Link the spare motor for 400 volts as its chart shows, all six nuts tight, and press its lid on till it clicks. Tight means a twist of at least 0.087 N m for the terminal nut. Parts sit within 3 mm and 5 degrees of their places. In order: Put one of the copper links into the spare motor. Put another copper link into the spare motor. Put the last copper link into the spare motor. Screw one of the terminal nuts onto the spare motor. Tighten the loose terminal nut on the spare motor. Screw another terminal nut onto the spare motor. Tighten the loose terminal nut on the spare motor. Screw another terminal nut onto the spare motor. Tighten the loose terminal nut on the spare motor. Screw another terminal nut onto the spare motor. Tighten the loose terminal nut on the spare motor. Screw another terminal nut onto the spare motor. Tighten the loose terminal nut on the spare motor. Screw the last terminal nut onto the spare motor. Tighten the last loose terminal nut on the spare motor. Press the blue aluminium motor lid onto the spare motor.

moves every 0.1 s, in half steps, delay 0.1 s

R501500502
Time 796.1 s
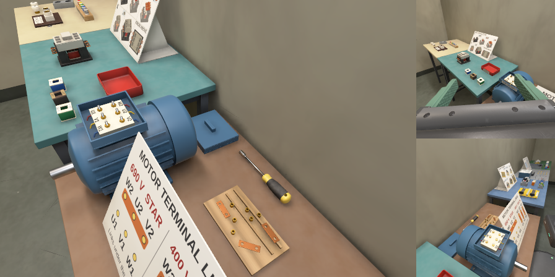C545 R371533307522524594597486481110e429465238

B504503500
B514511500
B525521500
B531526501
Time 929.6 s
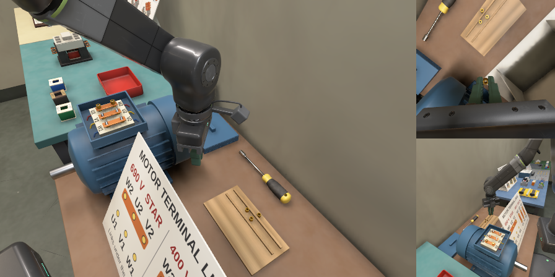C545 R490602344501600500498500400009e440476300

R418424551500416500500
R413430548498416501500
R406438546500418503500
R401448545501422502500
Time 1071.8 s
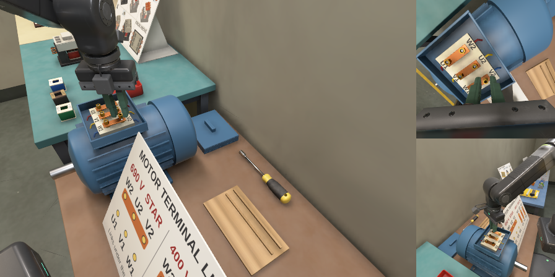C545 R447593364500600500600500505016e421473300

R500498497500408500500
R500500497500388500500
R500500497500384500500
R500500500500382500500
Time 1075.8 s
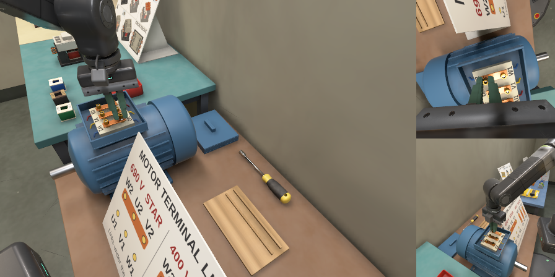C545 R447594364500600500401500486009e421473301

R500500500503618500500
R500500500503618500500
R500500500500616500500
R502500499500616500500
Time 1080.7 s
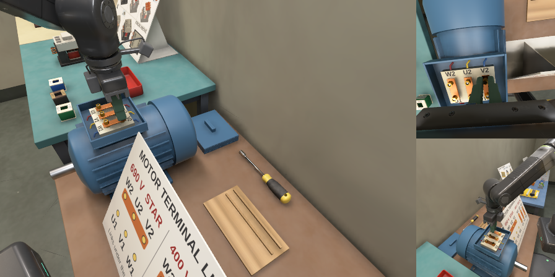C545 R447594364499600500551500414009e421473301

R500500500500596500500
R500500500500616500500
R500500500500618500500
R500500500500618500500
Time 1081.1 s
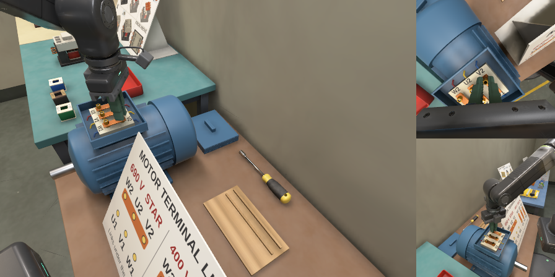C545 R447594364500600500475500403009e421473301

R500500500500616500500
R500500500500616500500
R500500500500618500500
R500500500500618500500
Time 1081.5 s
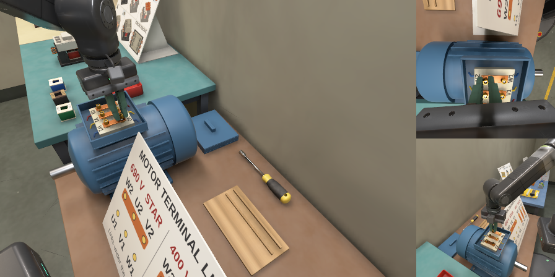C545 R447594364500600500410500457009e421473301

R500500500500618500500
R500500500502618499500
R500500500502618499500
R502500499500616500500
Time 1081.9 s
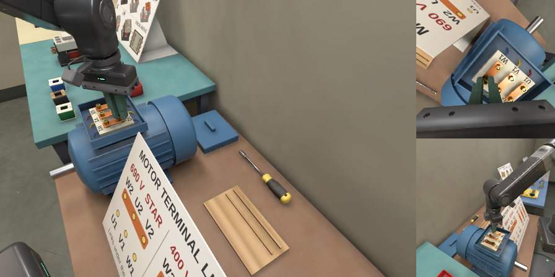C545 R447595364500600500409501542009e421473301

R502500499501616502500
R502500499500618500500
R502500499500618500500
R500500500502618499500
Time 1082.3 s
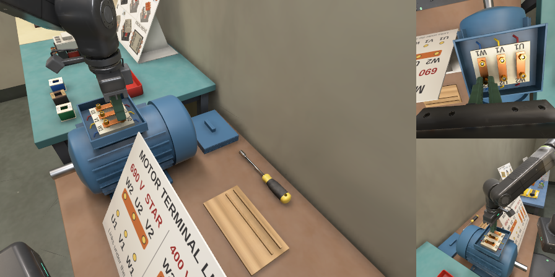C545 R447595364500600499473501596009e421473301

R500500500502618499500
R502500499500616500500
R502500499501616502500
R502500499502618499500
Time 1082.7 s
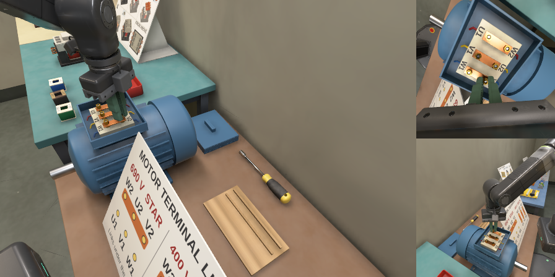C545 R447595364500600500557501582009e421473301

R502500499500618500500
R502500499500618500500
R502500499500610500510
R502500499500568500507
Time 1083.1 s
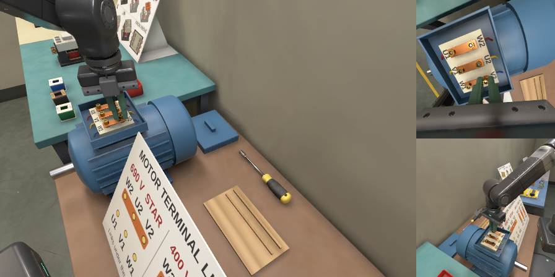C545 R447595364500600500599501511009e421473301

R502500499502524499500
R502500499502504499500
R499498498500492500500
R498498497500450500500
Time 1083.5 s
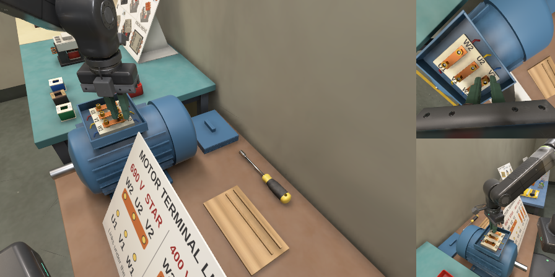C545 R447595364500600500600500502016e421473301

R500498497500408500500
R500498497500388500500
R500500497500384500500
R499500498500382500500
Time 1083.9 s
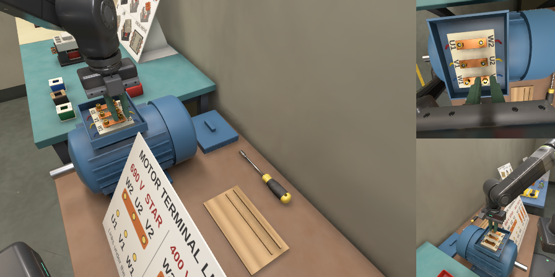C545 R447595364500600500571500570016e421473301

R499498498500382500500
R500498497500382500500
R500498497500384500500
R502500499500384500500
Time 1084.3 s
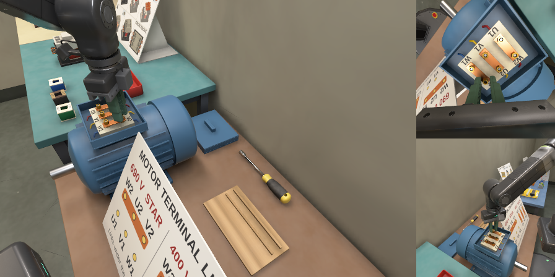C545 R447595364500600500492500600016e421473301

R502500499500382500500
R500498497500382500500
R499498498500384500500
R499498498500384500500
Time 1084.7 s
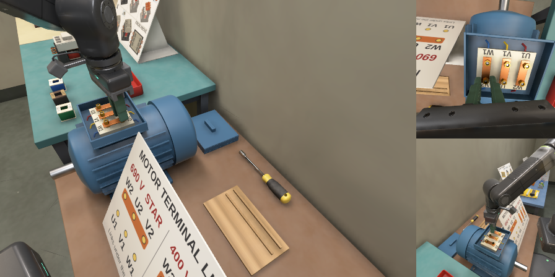C545 R447595364500600500418500558016e421473301

R500500497500382500500
R500500497500382500500
R500498497500384500500
R499498498502384499500
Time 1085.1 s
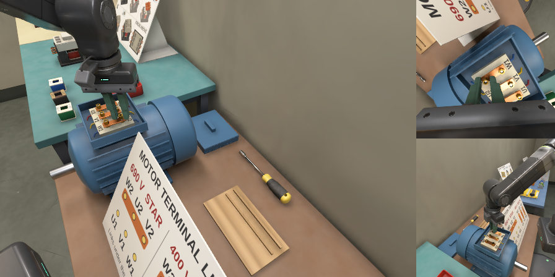C545 R447595364500600500403500474016e421473301

R499498498502382499500
R500500497500382500500
R500500497500384500500
R502498499500384500500
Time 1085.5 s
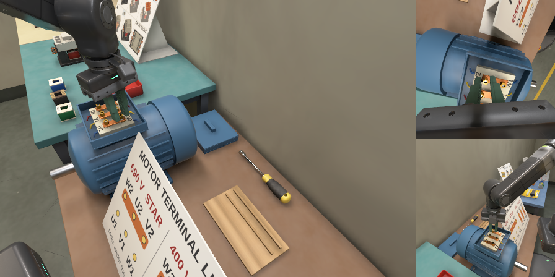C545 R447595364500600500457500410016e421473301

R500498497500382500500
R500500497500382500500
R499500498500392500484
R499498498502432499500
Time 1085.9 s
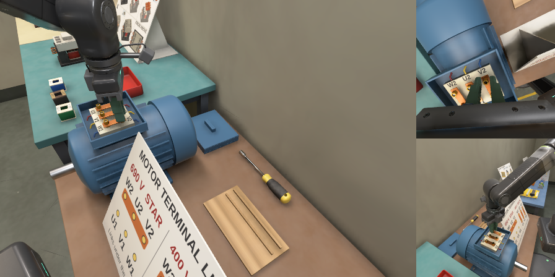C545 R447595364500600500540500408016e421473301

hold
R500498497500496500500
hold
hold
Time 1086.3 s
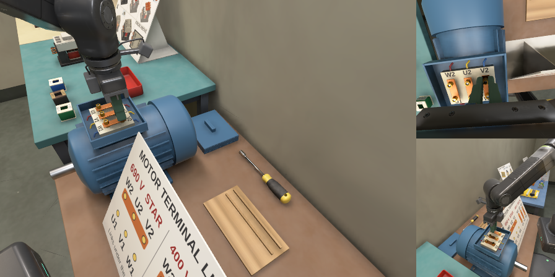C545 R447595364500600500550500413009e421473301

R502500499500508500500
R502500499500548500500
R502500499500592500500
R500500500500614500500
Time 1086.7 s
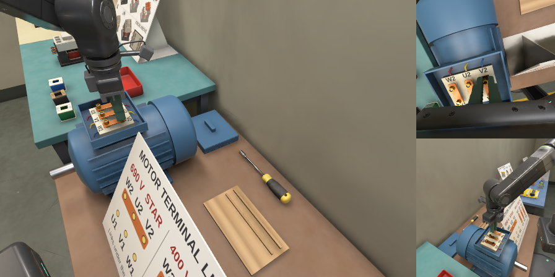C545 R447595364500600500517500402009e421473301

R500500500500618500500
R502500499500618500500
R502500499500618500500
R502500499500618500500
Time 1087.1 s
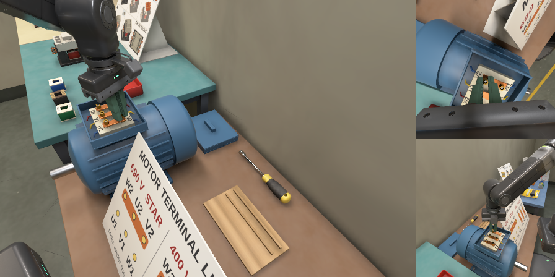C545 R447595364500600500435500424009e421473301

R502500499500616500500
R502500499500616500500
R502500499500618500500
R502500499500618500500
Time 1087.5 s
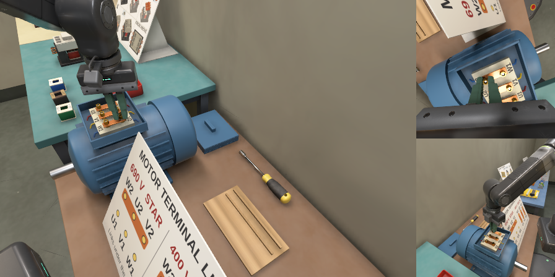C545 R447595364500600500401500490009e421473301

R502500499502618499500
R502500499502618499500
R502500499500616500500
R502500499500616500500
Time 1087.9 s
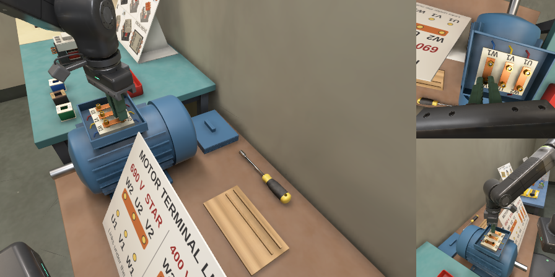C545 R447595364500600500436500577009e421473301

R500500500500618500500
R500500500500618500500
R500500500500618500500
R502500499502618499500
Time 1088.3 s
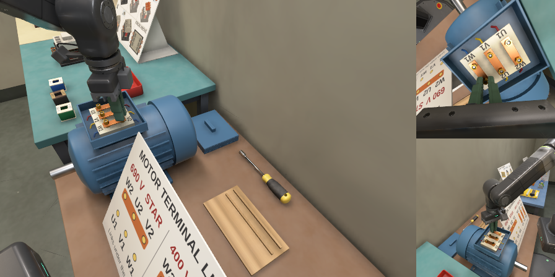C545 R447595364500600499519501598009e421473302

R502500499502618499500
R500500500502616499500
R500500500500616500500
R500500500501618502500
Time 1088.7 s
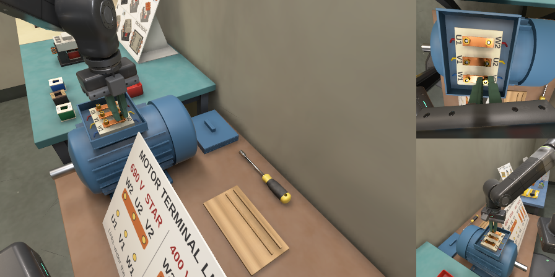C545 R447595364500600499587500549009e421473302

R500500500502610499500
R500500500502568499500
R500500500500526500500
hold
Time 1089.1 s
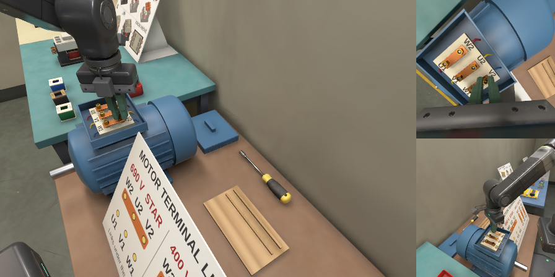C545 R447595364500600499600500498009e421473301

hold
R500500500503498500510
R500500500503498500507
hold
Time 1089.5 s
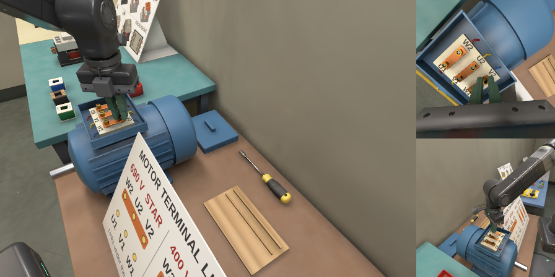C545 R447595364500600500600500497019e421473301

hold
R500498497500492500500
R500498497500452500500
R500498497500408500500
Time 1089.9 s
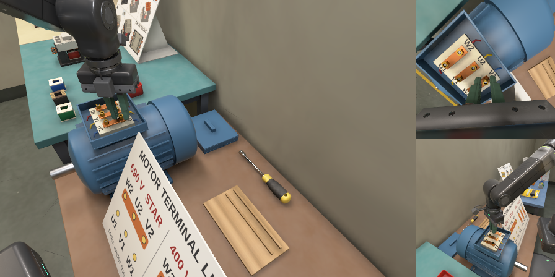C545 R447595364500600500599500512016e421473301

R500498497500386500500
R500498497500382500500
R500498497500382500500
R499500498502384499500
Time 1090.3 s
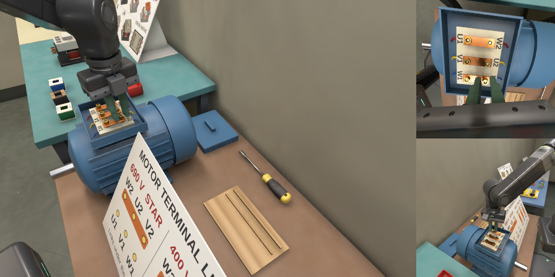C545 R447595364500600500555501583016e421473301

R499500498502384499500
R500498497500382500500
R500498497500382500500
R500500497500384500500
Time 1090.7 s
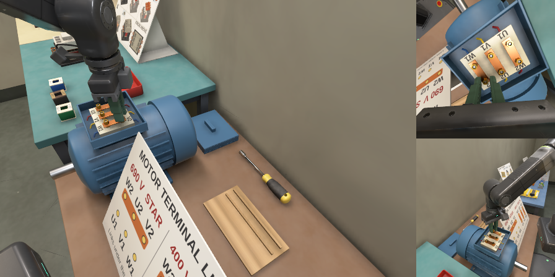C545 R447595364500600500472500596016e421473301

R500500497500384500500
R500498497499382498500
R500498497500382500500
R499498498500384500500
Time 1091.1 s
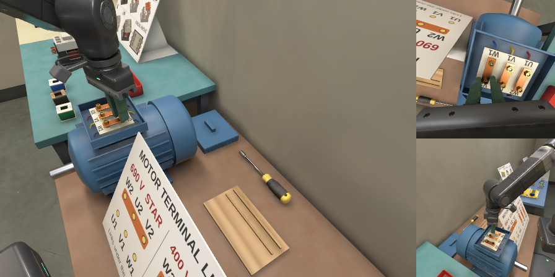C545 R447595364500600500408500540016e421473301

R500500500500384500500
R499500498500382500500
R500498497502382499500
R500498497502384499500
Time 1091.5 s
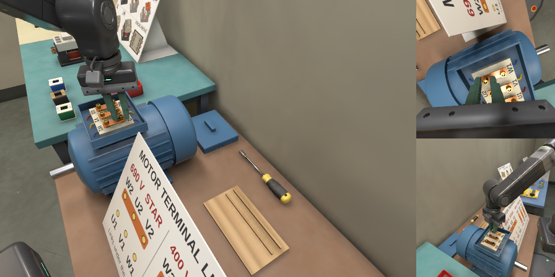C545 R447595364500600500410500456016e421473301

R500498497500384500500
R500500497500384500500
R502500499500382500500
R500498497500382500500
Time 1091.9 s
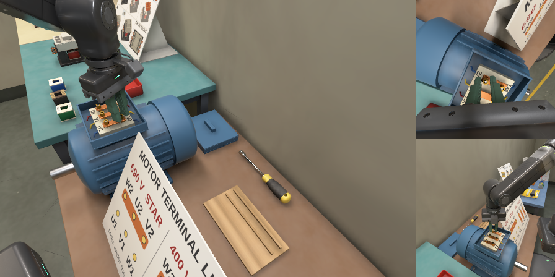C545 R447595364500600500476500403016e421473301

R499498498502384499500
R499498498502392499484
R500498497500430500500
hold
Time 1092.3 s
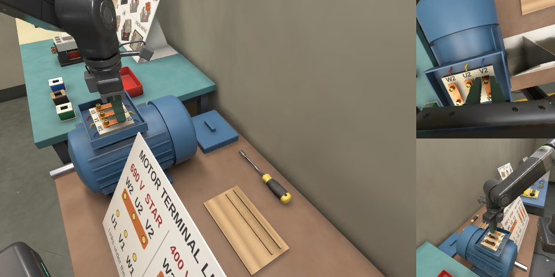C545 R447595364500600500547500412010e421473301

hold
R500500500500508500500
R500500500500548500500
R500500500502592499500
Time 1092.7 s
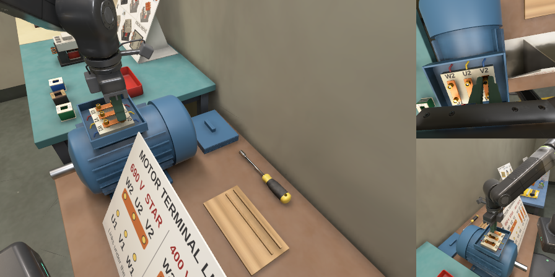C545 R447595364500600500535500406009e421473301

R502500499502614499500
R502500499500618500500
R502500499500618500500
R502500499500618500500
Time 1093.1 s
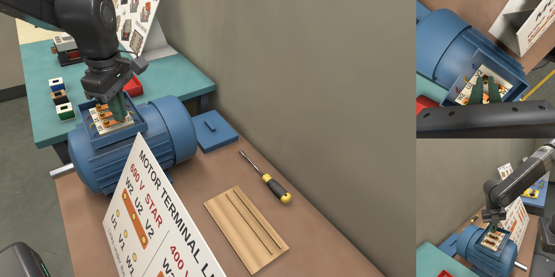C545 R447595364500600500462500408009e421473301

R500500500500618500500
R500500500500618500500
R502500499501616502500
R502500499501616502500
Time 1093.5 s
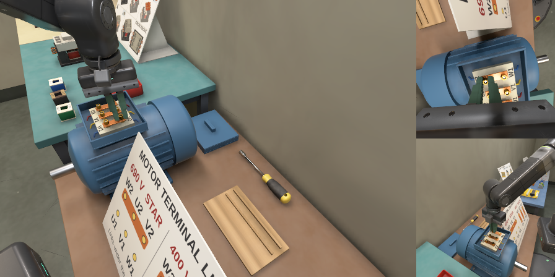C545 R447595364500600500402500481009e421473301

R502500499500618500500
R502500499500618500500
R502500499500618500500
R502500499500618500500
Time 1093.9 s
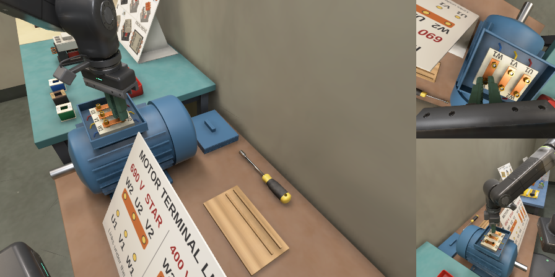C545 R447595364500600500423500563009e421473301

R500500500500616500500
R500500500500616500500
R500500500502618499500
R502500499502618499500
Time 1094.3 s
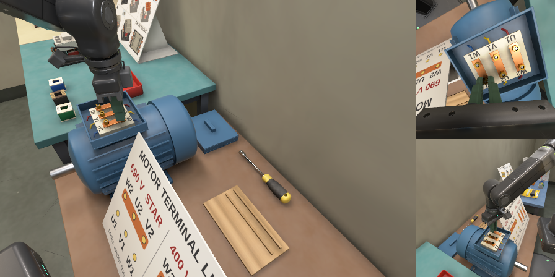C545 R447595364500600499499501600009e421473301

R502500499500618500500
R502500499500618500500
R500500500500618500500
R500500500502616499500
